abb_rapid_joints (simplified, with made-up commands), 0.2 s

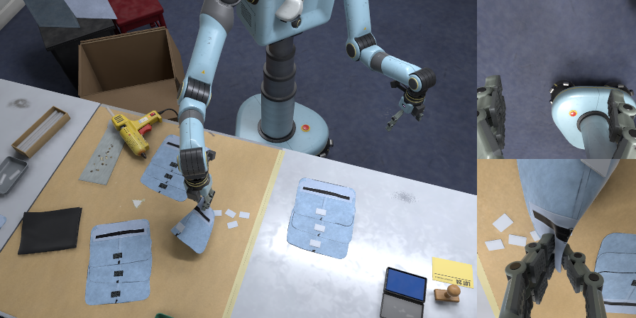R joints 48 40 63 30 -111 26, 530 -571 837, -1 0 -100, -70 -71 1, 3. L joints 26 0 91 0 -112 0, 501 241 704, 0 0 -100, 0 -100 0, 104. Torso joints 350. Camera 1112 -682 1931, -51 21 -83, 44 90 -5
T_ROB_R: MoveAbsJ [48.2,39.7,62.6,29.7,-111.1,26.2], v10, fine, tool0;
T_ROB_R: g_MoveTo 3.3;
T_ROB_L: MoveAbsJ [26.3,0.0,90.6,-0.1,-112.0,0.0], v10, fine, tool0;
T_ROB_L: g_MoveTo 104.0;
Set_torso [350.2];

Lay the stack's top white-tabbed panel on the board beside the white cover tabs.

T_ROB_R: MoveAbsJ [49.3,38.6,60.3,28.1,-109.8,25.4], v50, fine, tool0;
T_ROB_R: g_MoveTo 5.7;
T_ROB_L: MoveAbsJ [26.3,0.0,90.5,-0.1,-111.9,0.0], v10, fine, tool0;
